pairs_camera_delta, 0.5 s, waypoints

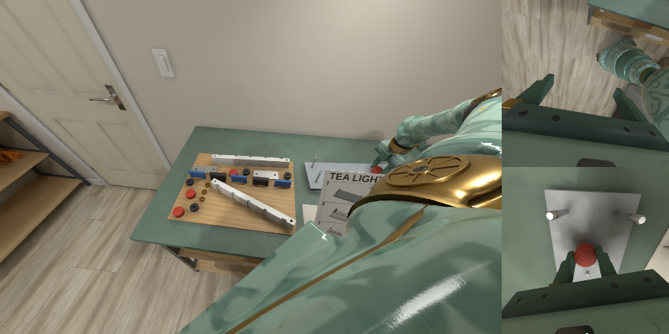R 545 12 716, -1 65 76, 24 74 -63, 37. L -417 185 197, 0 66 75, 99 9 -9, 110. Base. Head -37 49. Camera 1467, 0 -66 -75

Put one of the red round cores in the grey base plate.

R: position x=+0 y=+6 z=+3 rotation rx=-0.2 ry=+0.0 rz=-0.2 grip=-10 | L: position x=+0 y=+0 z=+0 | base forward=+0 left=+0 turn_left=+0.0 | head pan=+0.1 tilt=+0.0
